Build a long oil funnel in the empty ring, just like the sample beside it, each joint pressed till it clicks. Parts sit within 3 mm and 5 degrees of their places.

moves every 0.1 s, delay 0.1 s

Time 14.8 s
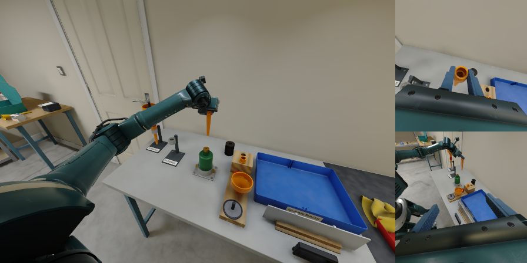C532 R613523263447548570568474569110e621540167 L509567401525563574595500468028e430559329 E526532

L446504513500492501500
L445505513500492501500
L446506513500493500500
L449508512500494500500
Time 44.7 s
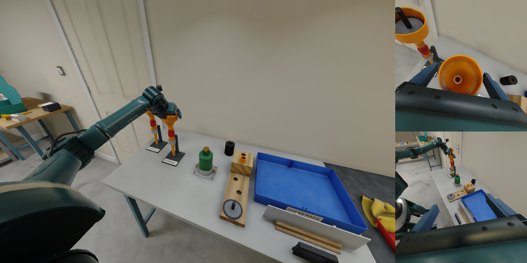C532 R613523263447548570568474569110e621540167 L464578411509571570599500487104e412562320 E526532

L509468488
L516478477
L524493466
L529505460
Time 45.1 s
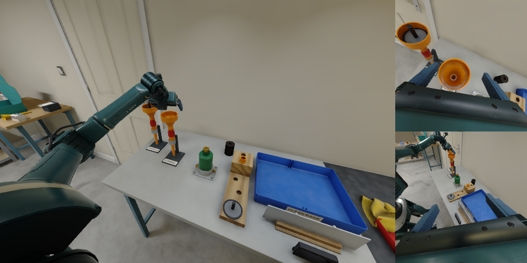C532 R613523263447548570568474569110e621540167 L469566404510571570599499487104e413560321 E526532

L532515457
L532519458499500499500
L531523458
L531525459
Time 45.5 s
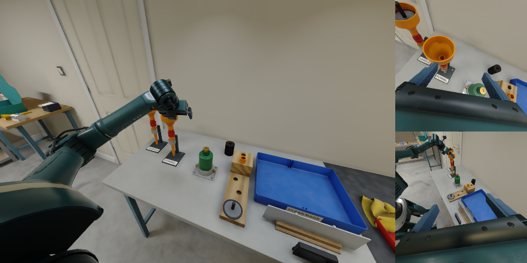C532 R613523263447548570568474569110e621540167 L482572386510571570599499487104e414564321 E526532

L531527459500505500500
L532527460500510500500
L531527462500515500500
L531528463500518500500
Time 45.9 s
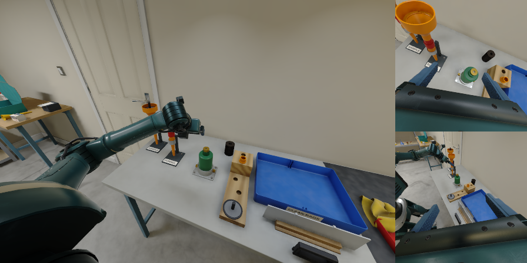C532 R613523263447548570568474569110e621540167 L496583368517571569597499478104e417571320 E526532

L529527464500520500500
L528525466500520501500
L526524469500519501500
L525525470500520500500
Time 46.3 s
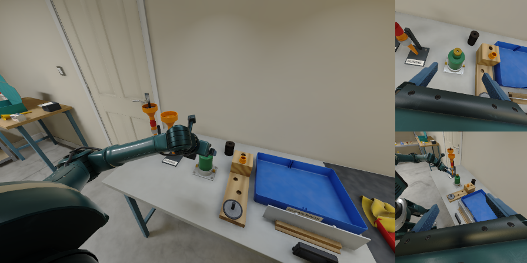C532 R613523263447548570568474569110e621540167 L508594353535571561587500451104e416576317 E526532

L524526470500520500500e497507495
L524526469500520500500
L525526469500519500500
L525528469500519500500
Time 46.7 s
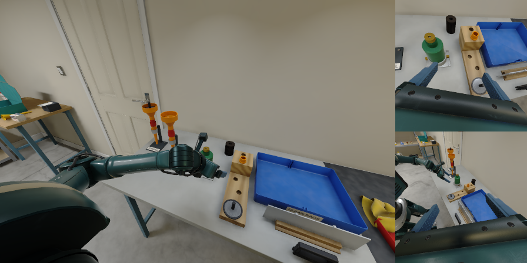C532 R613523263447548570568474569110e621540167 L518605340551571549569500428104e417580315 E526532

L526531469500519500500
L525532470500518500500
L522530474500515500500
L517526481500511500500
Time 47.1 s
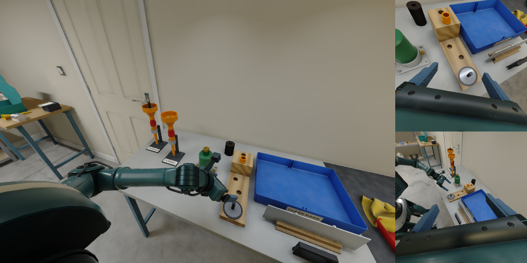C532 R613523263447548570568474569110e621540167 L529618327562571534547500412104e421587313 E526532

L511519488499507500500
L506512493500504500500
L502505498500502500500
hold
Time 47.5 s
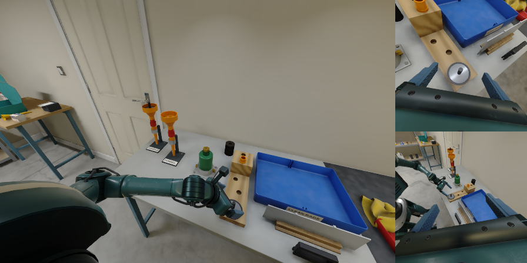C532 R613523263447548570568474569110e621540167 L534626322565571528539500408104e423589312 E526532

hold
hold
L500500500
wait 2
L502506501500500500460
L505513502500500500460e505503500
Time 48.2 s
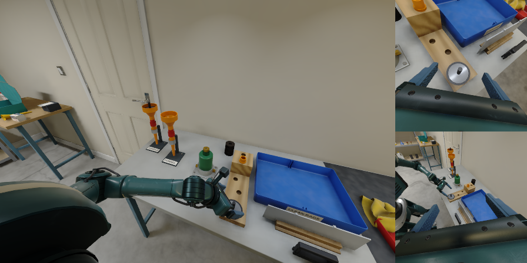C532 R613523263447548570568474569110e621540167 L534626322565571527538500408099e423590312 E526532

L508520504500500500460
L510523505500500500460
L508520503500500500460
L505512501500500500462
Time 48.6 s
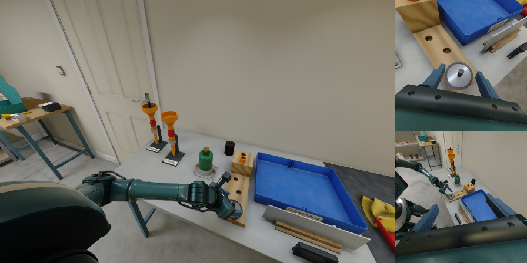C532 R613523263447548570568474569110e621540167 L538635324565571527538500408063e426593311 E526532

L502505501
hold
L500500500
hold
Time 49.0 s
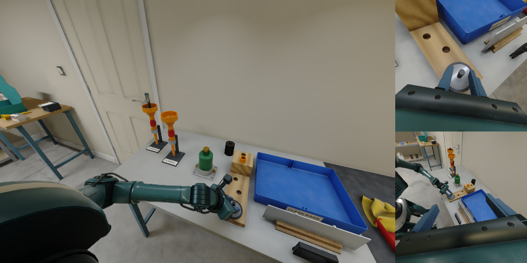C532 R613523263447548570568474569110e621540167 L538637324565571527538500408034e427593310 E526532

L500500500500500500466
hold
hold
hold
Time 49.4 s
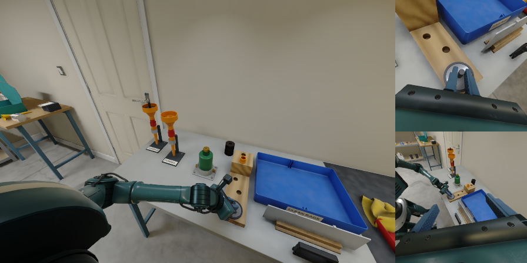C532 R613523263447548570568474569110e621540167 L538637324565571527538500408012e427593310 E526532

hold
hold
L500499500
L500494500
L499486501500499500500
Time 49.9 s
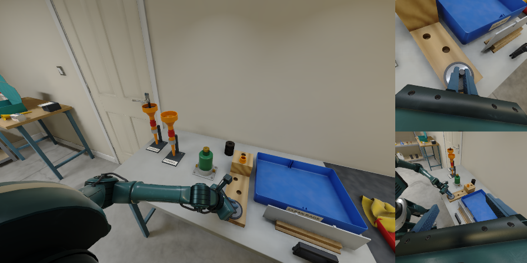C532 R613523263447548570568474569110e621540167 L538636324565571527538500408011e427593311 E526532

L496474505500497500500
L492465510500495500500
L485459518500493500500e490480511
L480458524500492500500e486476511
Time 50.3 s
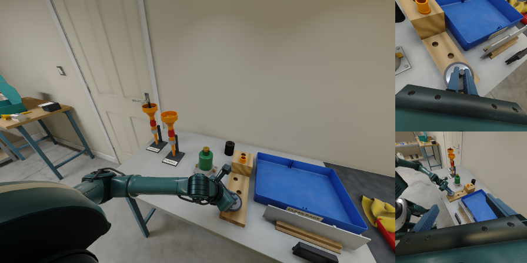C532 R613523263447548570568474569110e621540167 L534622328563571531545500410011e424588314 E526532

L477458528500490500500e484476509
L475460529500490500500
L474462530500489500500
L473463532500488500500
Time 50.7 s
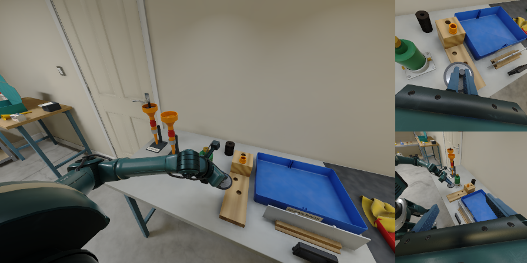C532 R613523263447548570568474569110e621540167 L524605341558571540557500418011e418578317 E526532

L472464533500488500500
L472465533500488500500
L471466533500487500500
L471467534500487500500
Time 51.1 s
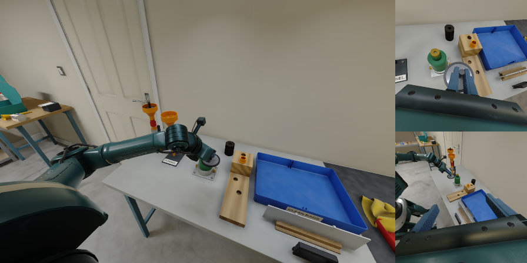C532 R613523263447548570568474569110e621540167 L512589355550571550571500430011e412569318 E526532

L470468534501487500500
L469469535501487500500
L469470535500488500500e493482501
L468472535500488500500
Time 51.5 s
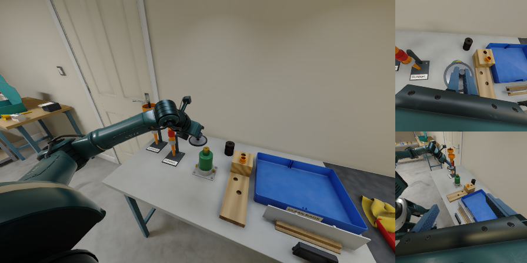C532 R613523263447548570568474569110e621540167 L498576370539571559583500445011e409562318 E526532

L467473536500488500500
L467475537500488500500
L467477538500489500500
L465480538501490500500
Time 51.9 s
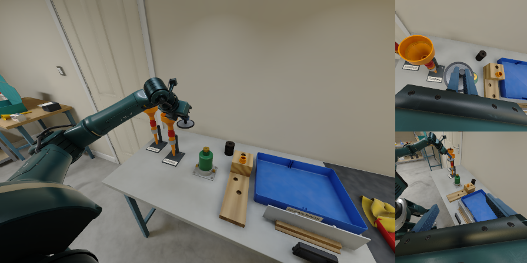C532 R613523263447548570568474569110e621540167 L484565386529571564592499460011e408557319 E526532

L465486537501491500500
L467492536500491500500
L473500531500493500500
L479506525501495501500
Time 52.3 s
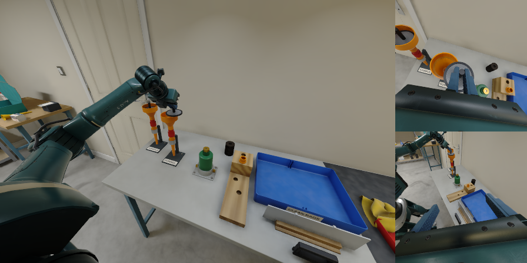C532 R613523263447548570568474569110e621540167 L470561401521571567596499471011e409555319 E526532

L486508516501497501500
L492506508500498500500
L496504503
hold
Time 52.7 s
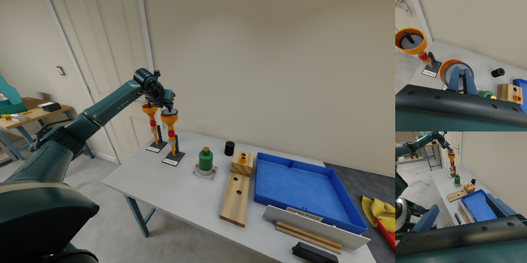C532 R613523263447548570568474569110e621540167 L466564406518571568597500474011e408556319 E526532

hold
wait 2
L498501504
L496503508
L496507509
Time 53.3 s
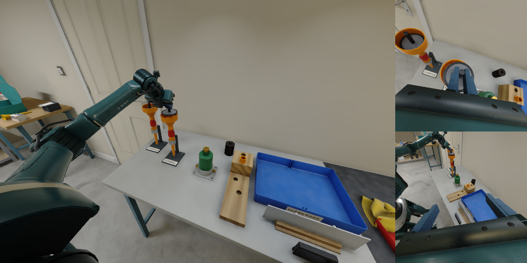C532 R613523263447548570568474569110e621540167 L465565408518571568597500474011e409556319 E526532

L496510508
L497512505
L499512501
L499512500
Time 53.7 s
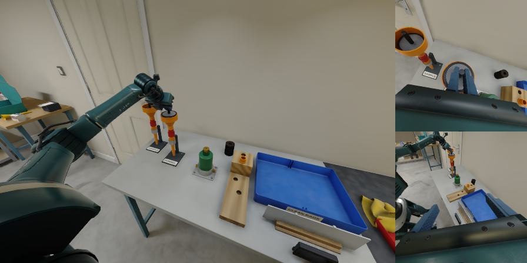C532 R613523263447548570568474569110e621540167 L464570410518571568597500474011e409558319 E526532

L500512500
L500511500
L501508500
hold
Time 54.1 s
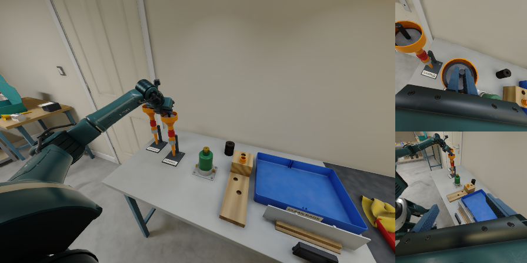C532 R613523263447548570568474569110e621540167 L464574410518571568597500475011e408559318 E526532

hold
L500501500
hold
L500501500500500500519
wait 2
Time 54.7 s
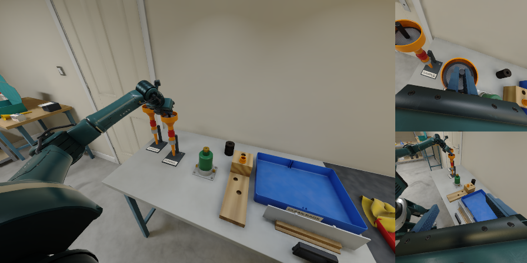C532 R613523263447548570568474569110e621540167 L464574410518571568597500474017e408559318 E526532

hold
hold
hold
L499493498500500500530
L498485496
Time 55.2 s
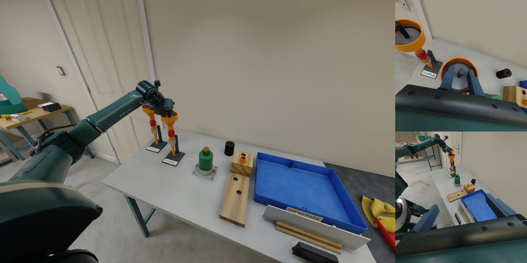C532 R613523263447548570568474569110e621540167 L464574410518571568597500474031e408559318 E526532

L495474492
L491467488
L479471483
L468481480
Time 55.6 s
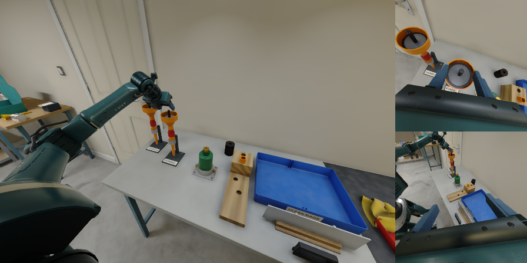C532 R613523263447548570568474569110e621540167 L461563406518571568597500474060e404555316 E526532

L465490481
L470494484
L479497488
L488498493
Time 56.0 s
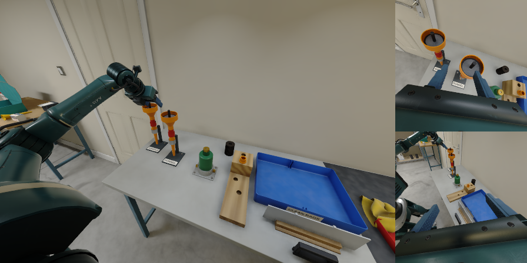C532 R613523263447548570568474569110e621540167 L448558398518571568597500475060e393551307 E526532

L494499497
hold
hold
hold
